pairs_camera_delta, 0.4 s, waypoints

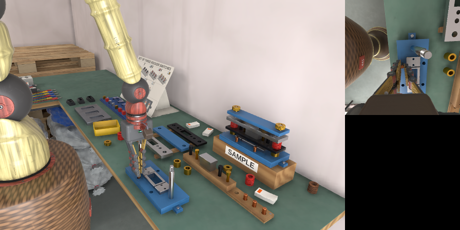R -115 181 888, -1 92 38, 83 -20 52, 9. Base. Camera 570, 2 -92 -38

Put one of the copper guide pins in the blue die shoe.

position x=-1 y=+9 z=+3 rotation rx=+0.0 ry=-0.1 rz=+0.0 grip=-9 | base forward=+0 left=+0 turn_left=+0.0
